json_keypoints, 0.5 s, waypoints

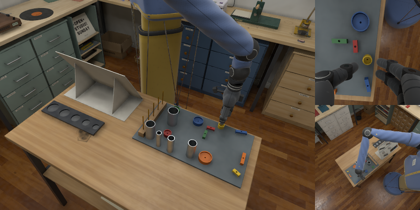R 723 58 88, 1 1 -100, -73 69 0, 41, tips 0 -33 177, 15 31 178, -15 31 178. Base. Camera 1317 -474 853, -68 22 -70, 28 96 3
{"arm": {"points": [721.9, 57.3, 208.2, 745.0, 36.9, 88.3, 700.6, 79.0, 88.2], "thumb": [0.0, -32.8, 176.8], "index": [15.2, 30.8, 178.0], "middle": [-15.2, 30.9, 178.0]}, "base": [0.0, 0.0, 0.000]}

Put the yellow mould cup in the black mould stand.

{"arm": {"points": [722.9, 52.3, 156.8, 745.8, 31.6, 36.8, 700.9, 74.2, 36.8], "thumb": [0.0, -33.1, 176.9], "index": [15.2, 31.2, 178.1], "middle": [-15.2, 31.3, 178.1]}, "base": [0.1, 0.1, 0.000]}
